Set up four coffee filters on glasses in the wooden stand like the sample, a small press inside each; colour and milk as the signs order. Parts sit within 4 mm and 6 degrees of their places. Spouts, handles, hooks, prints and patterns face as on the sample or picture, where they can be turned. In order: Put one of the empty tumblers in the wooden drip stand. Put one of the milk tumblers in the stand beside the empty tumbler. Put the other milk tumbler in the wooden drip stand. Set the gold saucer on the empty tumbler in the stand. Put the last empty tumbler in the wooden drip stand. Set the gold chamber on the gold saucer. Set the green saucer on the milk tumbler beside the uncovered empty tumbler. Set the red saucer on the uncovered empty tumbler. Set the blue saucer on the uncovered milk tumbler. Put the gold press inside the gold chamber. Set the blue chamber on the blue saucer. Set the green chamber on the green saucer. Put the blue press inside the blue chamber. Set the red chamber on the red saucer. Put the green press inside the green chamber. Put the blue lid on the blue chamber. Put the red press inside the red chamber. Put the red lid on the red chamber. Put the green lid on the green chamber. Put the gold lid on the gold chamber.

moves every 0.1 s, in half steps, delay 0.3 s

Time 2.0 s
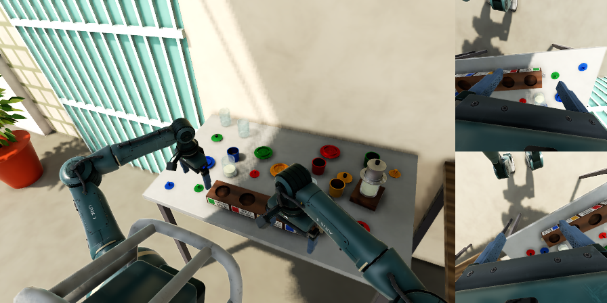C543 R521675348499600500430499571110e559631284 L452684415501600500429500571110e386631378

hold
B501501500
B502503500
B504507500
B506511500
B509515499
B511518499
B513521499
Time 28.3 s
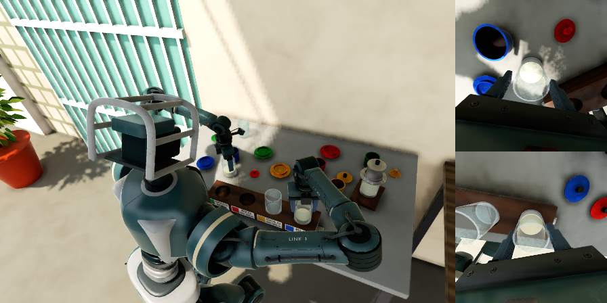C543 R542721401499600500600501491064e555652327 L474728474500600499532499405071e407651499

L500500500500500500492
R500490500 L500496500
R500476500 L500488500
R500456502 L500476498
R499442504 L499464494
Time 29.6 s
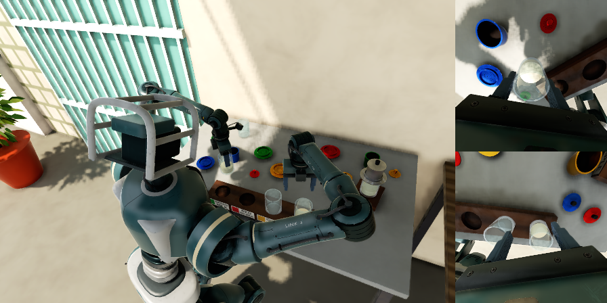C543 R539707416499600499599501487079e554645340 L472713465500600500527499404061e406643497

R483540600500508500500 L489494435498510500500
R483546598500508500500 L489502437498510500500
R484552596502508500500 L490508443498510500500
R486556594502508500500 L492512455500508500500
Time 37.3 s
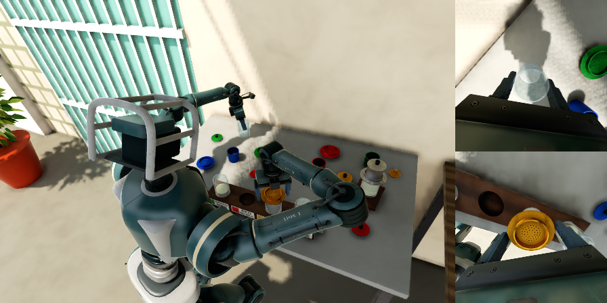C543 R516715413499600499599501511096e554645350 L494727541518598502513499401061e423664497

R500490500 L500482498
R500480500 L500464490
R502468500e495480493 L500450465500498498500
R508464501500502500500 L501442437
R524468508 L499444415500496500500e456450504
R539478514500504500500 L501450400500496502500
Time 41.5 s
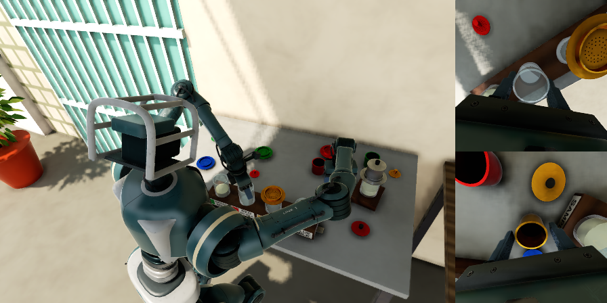C543 R582735435500600500600500492072e553665367 L493719426516599505532500405061e444637479

hold
hold
hold
hold
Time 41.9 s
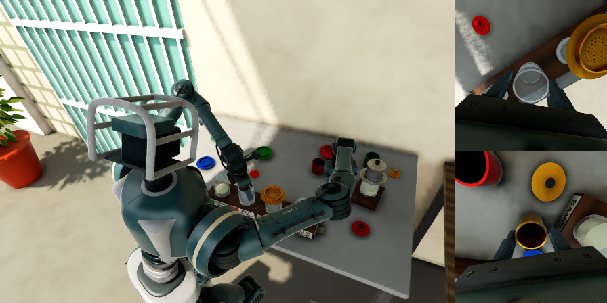C543 R582735435500600500600500492058e553665367 L493719426516599505532500405079e444637479

R500492500500500500494 L500490500
R498478500 L500472500
R487460496500502500500e502470489 L500454502
R470446491 L501442508
R455438484498504500500 L506444525500502502500
R442434480498506500500 L515460552499504504500
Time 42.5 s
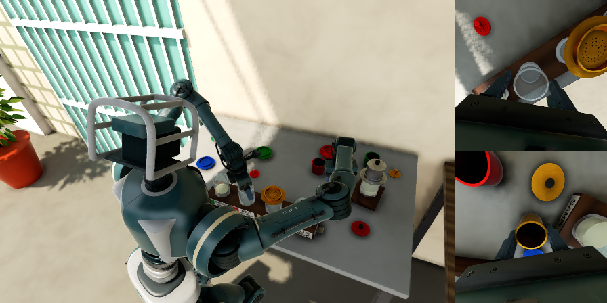C543 R582733435500600500600500492057e553664367 L493717426516599505532500405079e443636479

R435432477500506500500 L524482579497506505500
R429434476500506502500 L527500599497508507500e465524532
R426438474500506502500 L529514609499508506500
R425442475498506502500 L529522611499508506500
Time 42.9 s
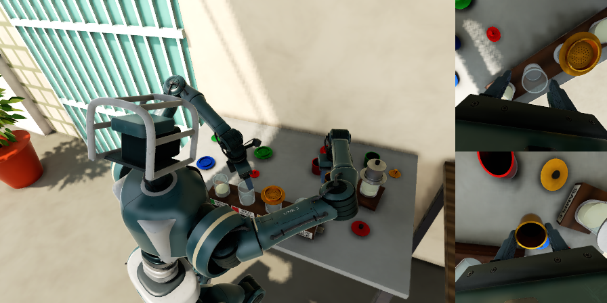C543 R575723433500600500599500489057e554655360 L494707429515599505531500405079e437633482

R423446475498506500500 L529530609499508506500
R420448473498508500500e492464475 L529534607499510506500
R416454472500508500500e492464475 L528540605499508506500
R414458470500508502500e490468479 L528544603499508506500
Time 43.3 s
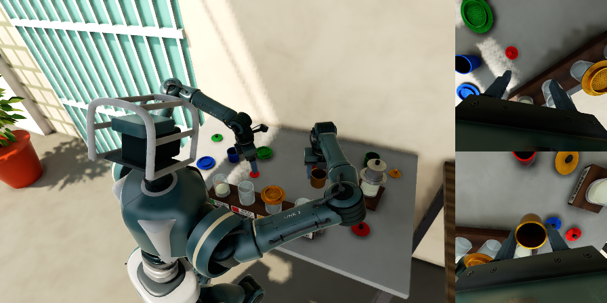C543 R558708427500600500599500485057e554648352 L501708453511599502526499403079e431639488

R412466471500508502500 L528548601501508506500
R411476469498508502500 L527554599501508506500
R414488470498508500500 L526556593501508504500
R420502473500506500500 L525558585501506504500
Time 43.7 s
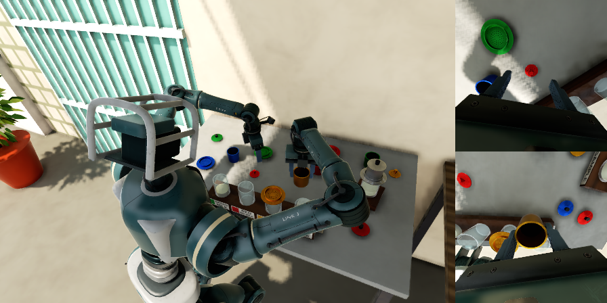C543 R543699422500600500598500480057e552640347 L506715472506600500521498402079e432648491

R433512479500504502500 L522552569501506504500
R455516484500504502500 L517542550
R476512492 L511524527
R489506498 L506510511502502500500
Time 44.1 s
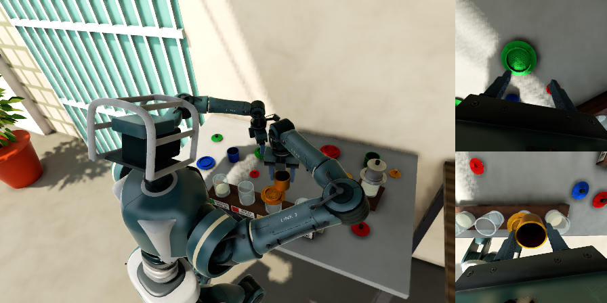C543 R523695415500600500597500474057e551637346 L512728494502600499515499401079e438658490

L502502502
hold
hold
hold
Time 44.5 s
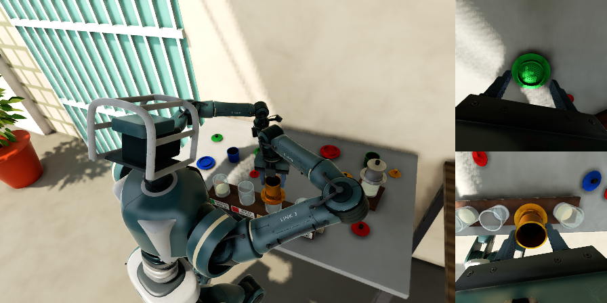C543 R517698413499600500596501472057e551636346 L514734502501600499513499401079e442663488

hold
L502498500
hold
hold
hold
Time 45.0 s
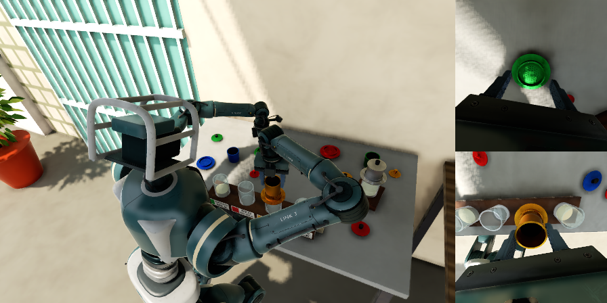C543 R516698413499600500596501472057e551637346 L515734502500600500512500401079e442663488

R500510498 L500504500498500500524
R500518498500500498500 L500508500
R500524498 L500514500
R500522500e501500504 L500518500
R500518500 L500526500500498500500
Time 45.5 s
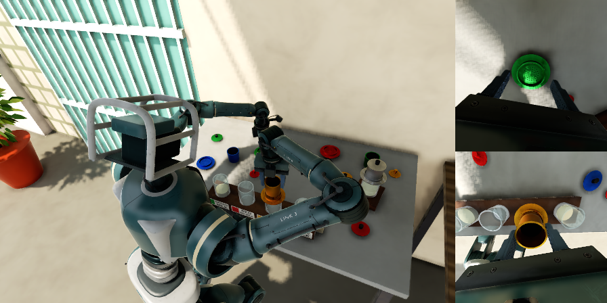C543 R516699413499600500596501472057e551637346 L515734502500600499513499401088e442663488

R500512500 L500532500
L498530500
L498522500
L500512500
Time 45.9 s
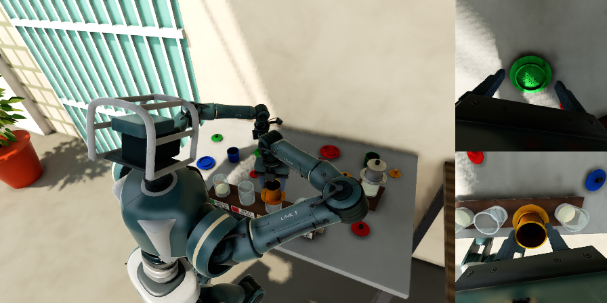C543 R516703413500600500596500472057e551637347 L515738501500600499513499401103e443665488

hold
hold
hold
R500502500498500500518 L500498500500500500479
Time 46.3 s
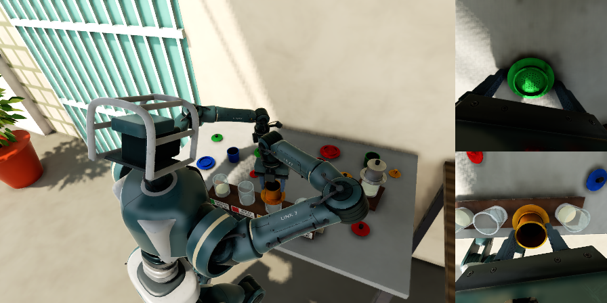C543 R516704413500600500596500472057e551638347 L515742502500600499513499401103e444668488

hold
hold
hold
hold
hold
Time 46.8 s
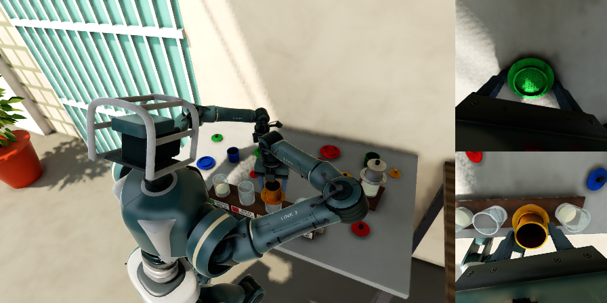C543 R516704413500600499596500472067e551638347 L515742502500600499513499401093e444668488

R500490500 L498494500500500500492
R500474500 L498480498
R507460503502500500500 L488464492
R518456509 L472452480500502500500
R540462521502502500500 L454444469500504500500
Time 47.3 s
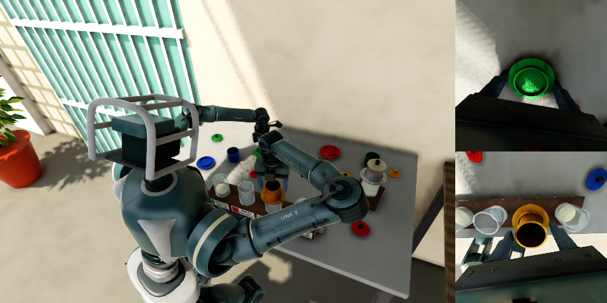C543 R516703413500600499596500472075e551638347 L515742502500600499513499401088e443668488

R567476535504504499500 L440442460e431444526
R587490544506504499500 L433444455498504500500
R596500548506504497500 L431446453
R598506552508504497500e503512518 L431448451498504500500
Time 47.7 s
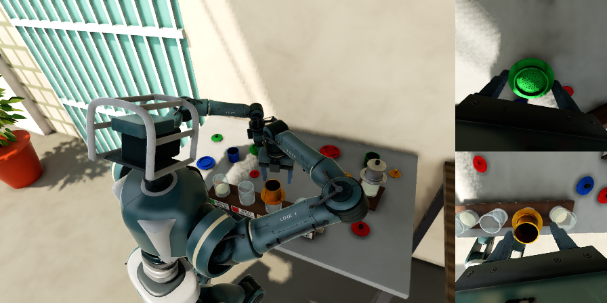C543 R522694416500600501596500472075e550636346 L508731497501600499512499401088e436661492

R598512552508504497500 L428452450498504502500
R598516550508504497500 L426454450500504502500
R596522550508504497500 L426458450500504502500
R596526552508504497500 L424460448498504500500
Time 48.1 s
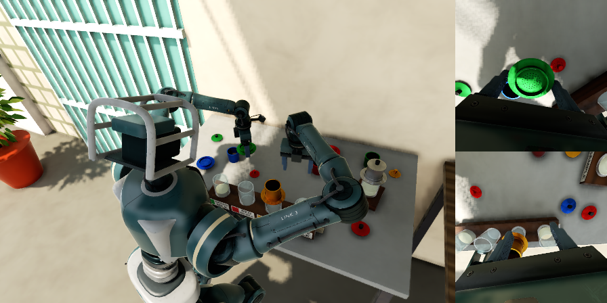C543 R542694426501600505595501469075e551639348 L493720487502600499509499400088e422651496

R594532551508504497500 L424462446498504500500e435478499
R594538551508504497500 L424466446498504502500e438480497
R592542549508504497500 L421472445498504502500e440486494
R585548546506504497500 L424478448498504502500
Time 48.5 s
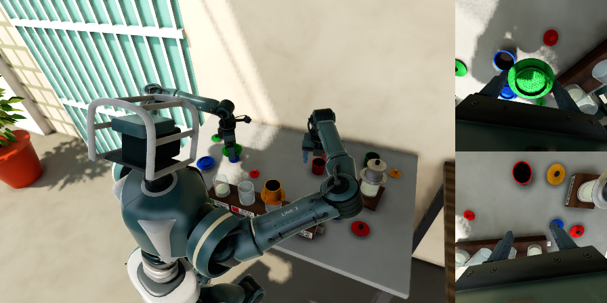C543 R560698435503600509594501466075e552643355 L480712478501600499506499400088e408646497

R577550543506502497500 L429486452498504500500
R561546536506502497500 L442494459498504500500
R545538525 L458500471
R525524514 L475502484500502502500
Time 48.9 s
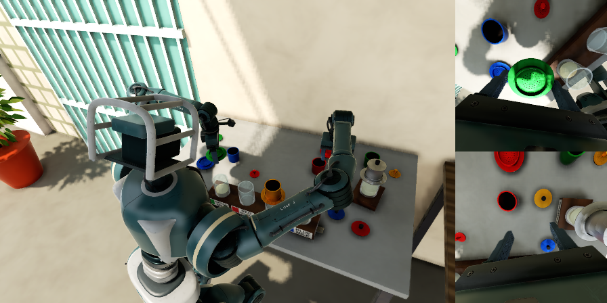C543 R581708445504599514593501463075e551651366 L462706466501600499503499400088e395643496

L489500494
R503502504 L498500498
hold
hold
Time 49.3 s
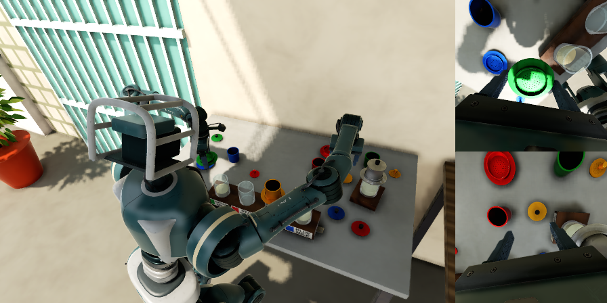C543 R589714449505599515593501463075e548658376 L454706461501600499501499400088e388644496

hold
B500499501
B501496505
B502491510
R500500500 B503486516
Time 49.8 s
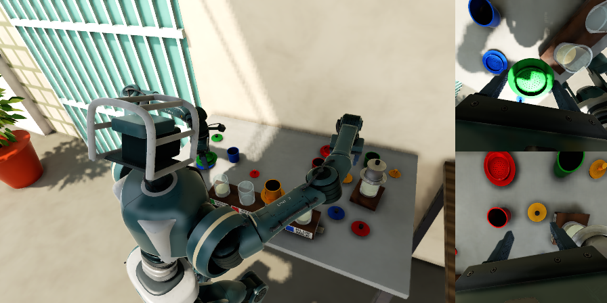C543 R589715450506599516593500463075e548658376 L454706461500600499501499400088e388644496

B503481521
B504477526
B505473531
B507469535
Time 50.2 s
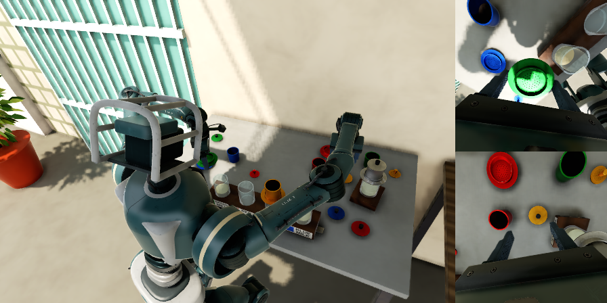C543 R590715453505599516594500466075e551658377 L455706459501600499504499400088e387644493

B508466538
B508464540
B508463542
B508462544
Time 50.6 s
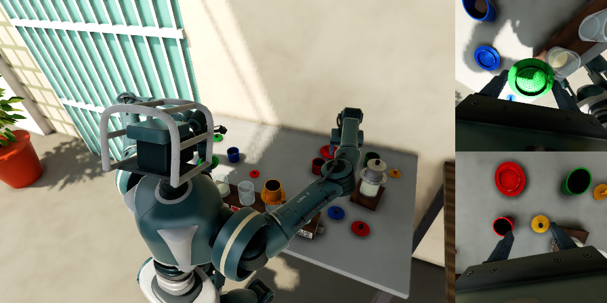C543 R591715459504599516596500473075e559658381 L456706455501600499512499401088e386644482

B509462544
B509462544
B508463543
B508464542
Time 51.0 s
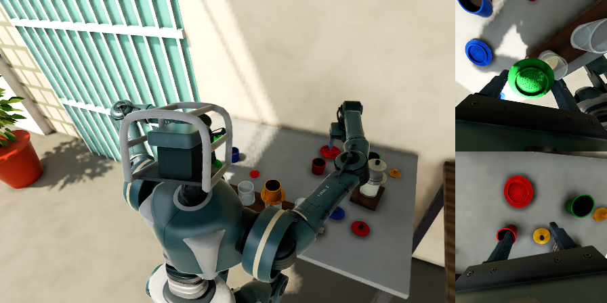C543 R593715471502599517599500487075e571658389 L460706448501600499526499403088e387644468

B507466539
B507468536
B506471532
B505475528
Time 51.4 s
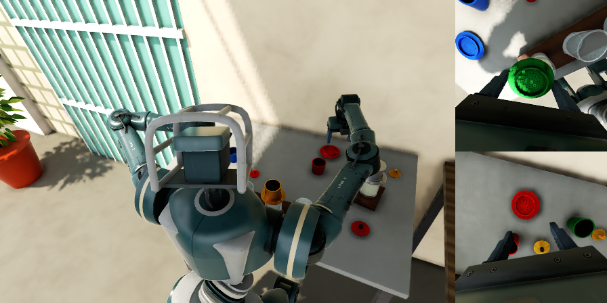C543 R593715482500599517600500499075e581658397 L464705443501600499537499407088e389644453

B504480524
B503484519
B502488513
B501493508
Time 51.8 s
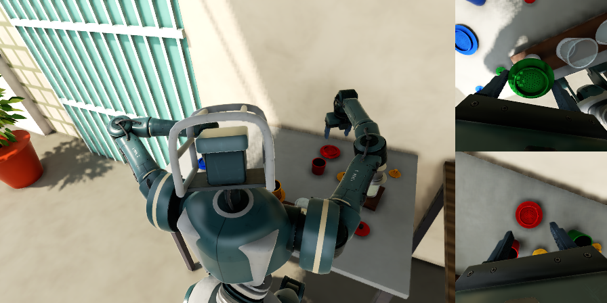C543 R593715490498599517600501508075e589658405 L467706439501600499546499411088e392644442

hold
hold
hold
hold
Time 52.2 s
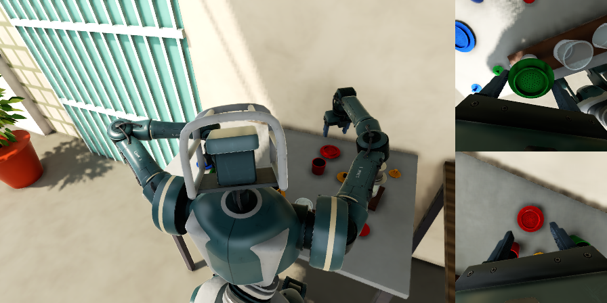C543 R592715493498599517599501512075e592658408 L469706438501600499549499413088e393644437

R498514502500500500528 L498508500
R496532503 L496516503498498502500
R495558505 L496524503
R495576505502500500500 L496526503498498502500
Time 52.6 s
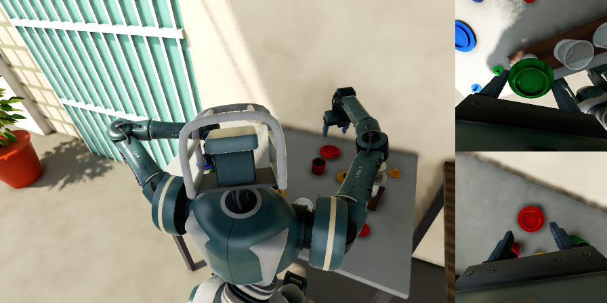C543 R592715493498599517599500512075e592658409 L468706438501600499549499413088e393644437

R496586503 L498526500
R498584500 L500520500
R500570500 L500514500
R500552500 L500510500
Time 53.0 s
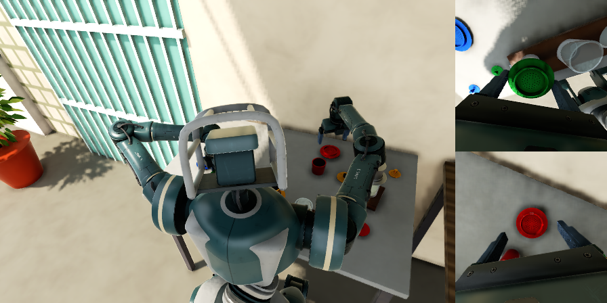C543 R591728494498598517599500512103e591663410 L468711438499600498550499413088e394646438

R500532500 L500506500
R500520500
R500512500
hold
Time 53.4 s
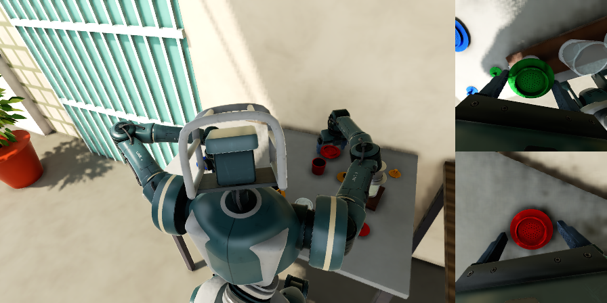C543 R591740494498598517599500512103e590671410 L468713438499600498550499413088e394647438

hold
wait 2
R500500502500500500479 L500502500498500500515
hold
R500500500
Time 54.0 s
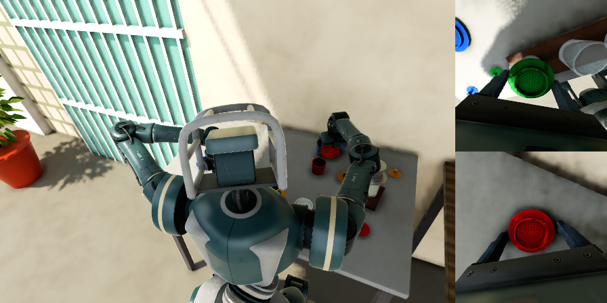C543 R591743494498598517599500512103e589673411 L468713438499600499550499413088e394647439

hold
R500496500
R498482500500500500492 L500492500
R495464497 L498482500
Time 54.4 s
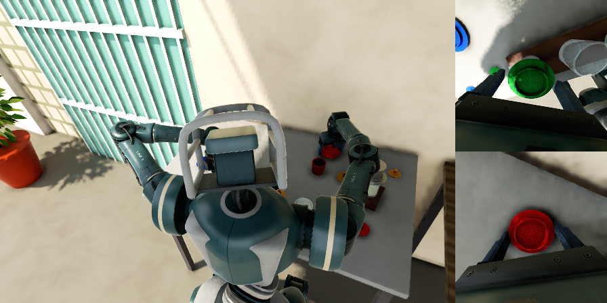C543 R591743494498598517599500512088e589673411 L468714438499600498550499413103e394647439

R481444485500496500500 L498470502
R463434472500494500500 L497466507
R442432459500490500500 L492468522502498500500
R428438450498488502500 L484476537502496500500
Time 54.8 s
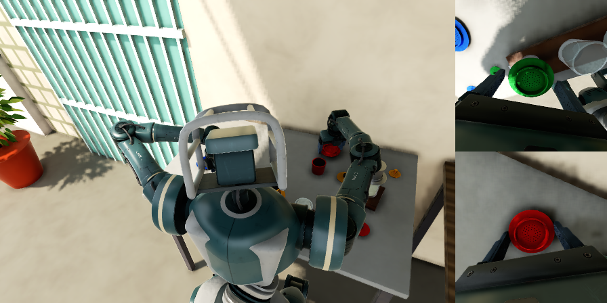C543 R590739494498598518599500512088e590671410 L468712438499600498550498413103e394647438

R419446443498486502500 L477480553500494500500
R417454441498486500500e518456477 L474484559500494500500e483504487
R413460442498486500500e509458482 L471490564500494500500e486504488
R412464440498484500500 L471496566502494500500e488506492
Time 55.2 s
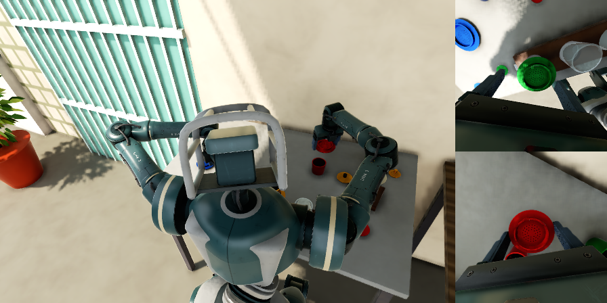C543 R582727488497598518599500517088e598660404 L466706441499600498551499414103e392646436

R410468439498484500500 L469502568502494500500
R412472438498484502500 L471508566502494500500
R410474439498486502500 L471516566500492500500
R410476439498486500500 L471522564500492500500
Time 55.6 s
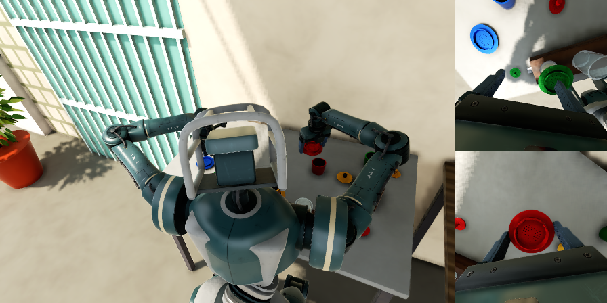C543 R562717474495598517596500528088e601652400 L460703456500600498555498416103e389647434

R410478439500484500500 L472530562502494500500
R410482439500484500500 L473536557502494500500
R408484437500484500500 L477542555502494500500
R408488437498484500500e463474519 L479546552
